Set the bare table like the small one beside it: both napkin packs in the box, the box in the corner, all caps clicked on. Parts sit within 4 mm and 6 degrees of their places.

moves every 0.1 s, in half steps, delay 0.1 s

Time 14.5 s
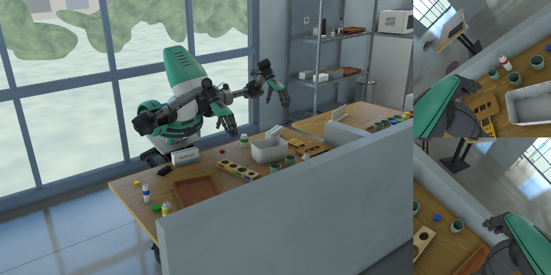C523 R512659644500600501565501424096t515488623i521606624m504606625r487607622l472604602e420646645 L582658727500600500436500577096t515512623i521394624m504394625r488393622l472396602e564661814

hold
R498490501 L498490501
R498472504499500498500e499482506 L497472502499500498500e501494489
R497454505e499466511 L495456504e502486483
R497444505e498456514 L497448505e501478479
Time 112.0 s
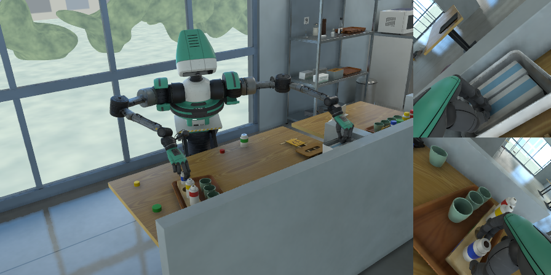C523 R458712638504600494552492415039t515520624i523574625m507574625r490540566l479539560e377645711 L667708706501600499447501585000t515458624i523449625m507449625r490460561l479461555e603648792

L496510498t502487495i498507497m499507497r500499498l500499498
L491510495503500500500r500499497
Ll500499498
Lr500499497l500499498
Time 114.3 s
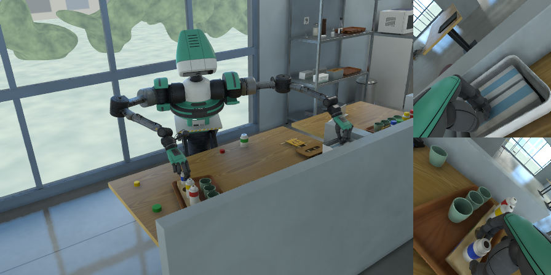C523 R458712638504600494552492415039t515520624i523574625m507574625r490540566l479539560e377645711 L665708703500600500447500584000t515457623i523450625m506451625r490457556l478458551e603648791

L498510501
L494510499
L490510500
L486508498
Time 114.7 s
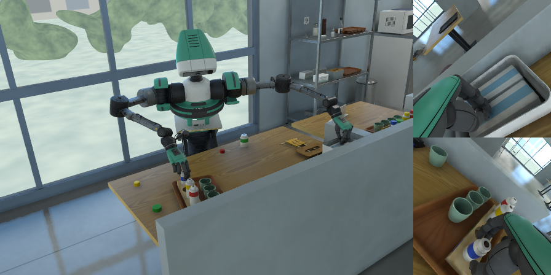C523 R458712638504600494552492415039t515520624i523574625m507574625r490540566l479539560e377645711 L665708703501600500446500584000t515457623i523450625m506451625r490457556l478458551e603648791

L484508500
L489508499
hold
hold
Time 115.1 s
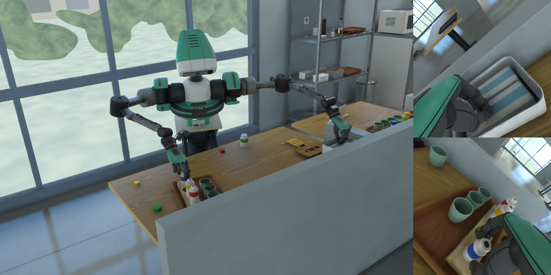C523 R458712638504600494552492415039t515520624i523574625m507574625r490540566l479539560e377645711 L663708702501600500446500584000t515457623i523450625m506451625r490457556l478458551e603648792

hold
L498492501
L500476500
L507476489
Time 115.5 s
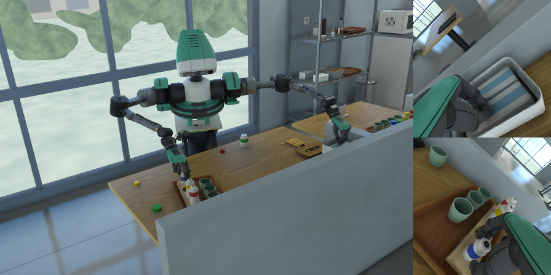C523 R458712638504600494552492415039t515520624i523574625m507574625r490540566l479539560e377645711 L662707702500600501447500585000t515457623i523450625m506451625r490457556l478458551e603648792

L511488479
L516500465
L519508460
L517512464
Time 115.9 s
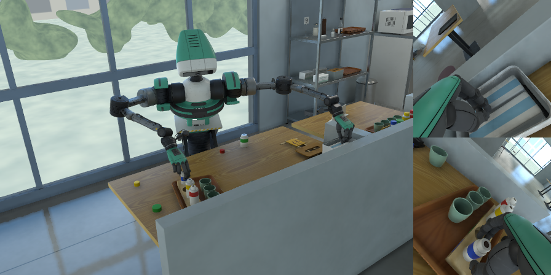C523 R458712638504600494552492415039t515520624i523574625m507574625r490540566l479539560e377645711 L665705697500600501447500585000t515457623i523450625m506451625r490457556l478458551e604649787

L515514473
L507516487t501496499i500503499m500502499r499499498l500499499
L502516496t501499500i500501500m500499500r499500501l500500501
L502514499t500498499i500501500r500501503l501501502
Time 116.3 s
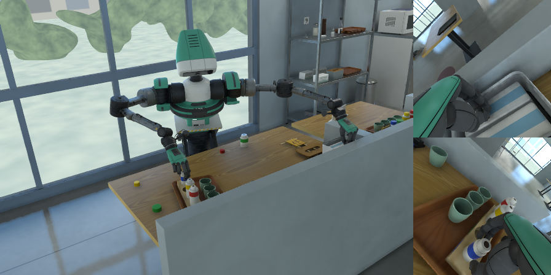C523 R458712638504600494552492415039t515520624i523574625m507574625r490540566l479539560e377645711 L668708692501600500446500584000t515458624i523450625m506452625r490457555l478457550e604652779

Lt500496498i500503499m500500499r500501504l501502504
L505510503t501490497i499506498m500503498l501501502
L508510507t501487495i498507497m500504497r500500499
L506510508r500499498l500499498
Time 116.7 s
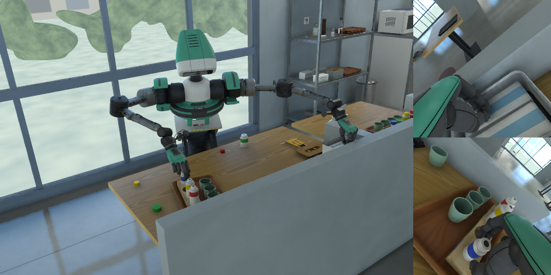C523 R458712638505600494552492415039t515520624i523574625m507574625r490540566l479539560e377645711 L668708692501600499447501585000t515458624i524451625m506452624r490458559l478459553e604652779

hold
Lr500499498
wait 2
L506508508
L509508511
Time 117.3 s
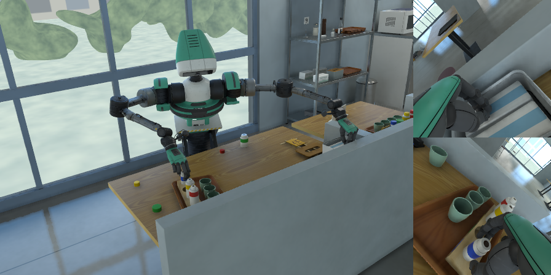C523 R458712638505600494552492415039t515520624i523574625m507574625r490540566l479539560e377645711 L668708693501600499447501585000t516457623i524450625m506451624r490457556l478458551e604652779

L507508509
L503508508
hold
hold
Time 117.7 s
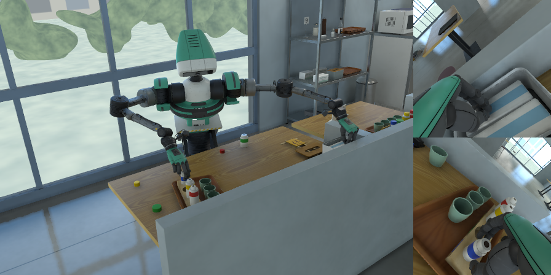C523 R458712638504600494552492415039t515520624i523574625m507574625r490540566l479539560e377645711 L669708694501600500447501585000t515456623i524450625m506451624r490457556l478458551e604652779

L498508504
L494508505
L490508503
L490508503t501492497i498505498m499503498r500499499l500500499
L492508503t500499499i500501499m499500500r500500499
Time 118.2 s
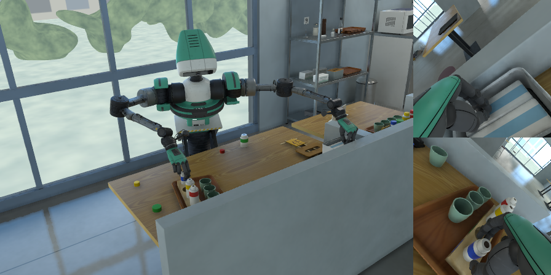C523 R458712638504600494552492415039t515520624i523574625m507574625r490540566l479539560e377645711 L668708694501600500446501584000t515456623i524450625m506451624r490457556l478458551e604652781

Li500501500r500501501l501501501
Lr500502503l501501503
Lt500496499i500502500r500501504
R502496499 L498504501t501490497i499504498m500504498r500500502
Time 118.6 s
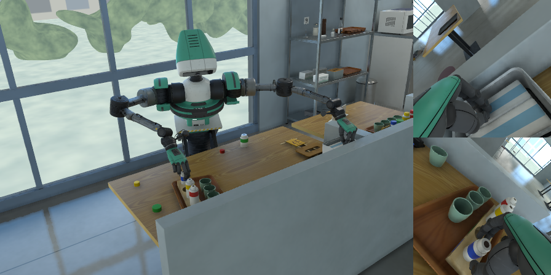C523 R458712638504600494552492415039t515520624i523574625m507574625r490540566l479539560e377645711 L667708694501600500446500584000t515458623i524451625m506450625r490458558l478459553e604651781

R500474500 L498482501t502487495i498506497m500506497r500499499l500500499
R498450501t500499500i500501500m500501500 L496456501t502488496m500505498
R482440506e482476516 L488430497500504500500t501497499i499499500m500497500r500501501l500500501
R460448511e473478527 L473426488500510500500t500514501i501486501m500488501r500501502l501502503
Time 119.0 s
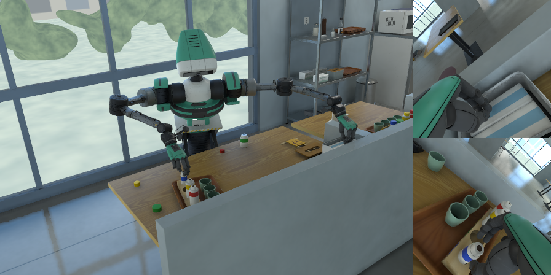C523 R458705638504600494552492415040t515520624i523574625m507574625r490540566l479539560e376643712 L667702694500600501447500585000t515456623i524450625m506451625r490457558l478459552e604651782

R434478513503500500500t500499500e458492540 L449450474500518500500t500525501i500477500m501476501r500501504l501502505
R415508518504500502500 L426480461500524500500t500525501i500481500m500480500r500503504l500501503
R406528523505498503500 L414506455503528500500i499486500m500485500r500502504l500500502
R405528521 L410514453501530502500r500501503l500500502
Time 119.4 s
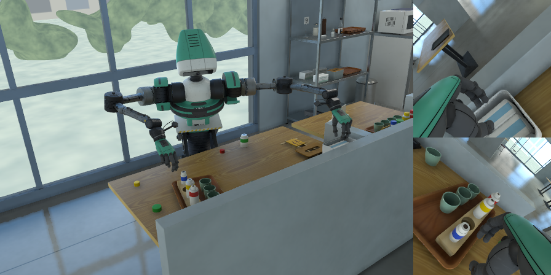C523 R442702641503600495553494415041t515519624i523575625m507575625r490540566l479539560e367641720 L654694688501600501460500592035t515479624i524429626m506429625r490460563l478461557e604649783

R405528521502500503500 L409516452498532501500
R405530521505500503500 L410516453500532500500l500500502
R405528521505498503500 L412514452500530500500r500499501
R404528519 L412516452500530500500r500499501
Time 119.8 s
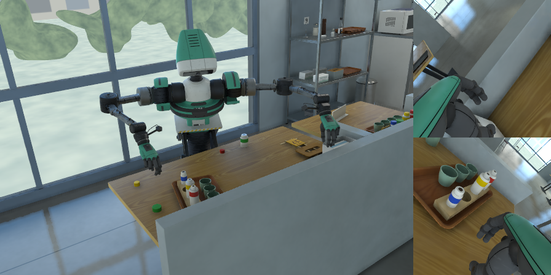C523 R421708646501600498553497416041t515519624i523575625m507575625r490540566l479539560e358646732 L635697677501600501482499598043t515483624i523425626m506424625r490460565l478461559e604650781

R406530520502500503500 L409516452501530502500e498502468
R414530519502500503500 L410514453500530503500
R437534514504500502500 L412512452498532501500
R465532507 L410516453500532500500
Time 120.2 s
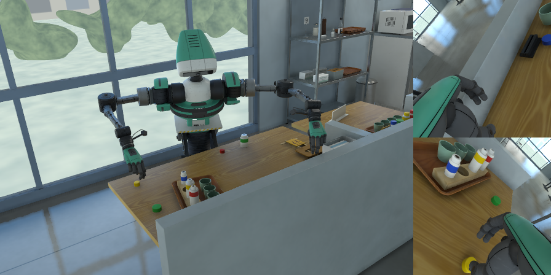C523 R402715650500600500554500416041t515519624i523575625m507575625r490540566l479539560e352649743 L615700667501600501505499600043t515483624i523425626m506424625r490460566l478461560e603651774

R487522503 L412516452500530500500
R497508500 L410516453500530500500
L410516453500530500500
L410516453500530500500
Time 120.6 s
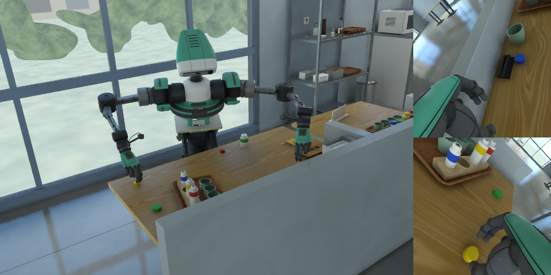C523 R399719651499600501554501416041t515519624i523575625m507575625r490540566l479539560e352650745 L595704656501600501529499596043t515483624i523425626m506424625r490460566l478461560e601654764

L410516453498530501500
L412514452498530501500
L410514453501530502500e464508434
L410516453500530500500
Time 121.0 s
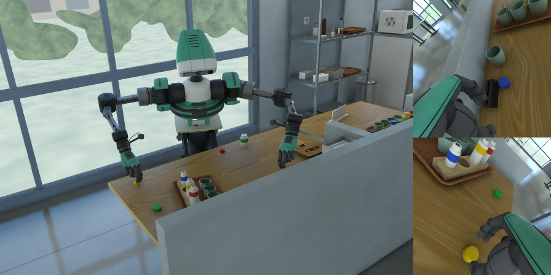C523 R399719651499600501554501416041t515519624i523575625m507575625r490540566l479539560e352650745 L576707646501600501550499587043t515483624i523425626m506424625r490460566l478461560e596657751

L417522456500528500500
L428532463500526500500
L453540476500516500500
L479542489498508501500
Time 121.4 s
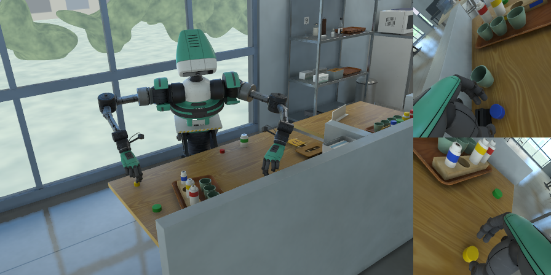C523 R399719651499600501554501416041t515519624i523575625m507575625r490540566l479539560e352650745 L559713637501600501567498575043t515483624i523425626m506424625r490460566l478461560e586660737

L493528498
hold
hold
hold
R498514501501498502500 L503514500
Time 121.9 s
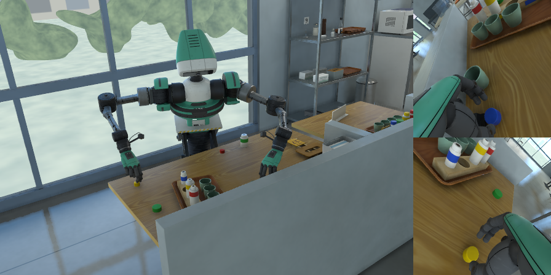C523 R399719651499600500554501416041t515519624i523575625m507575625r490540566l479539560e352650745 L557718636501600500568499573043t515483624i523425626m506424625r490460566l478461560e583663735

R498528501 L503528500
R501534502 L503532500
R501528502 L500526500
R498516501 L498516501
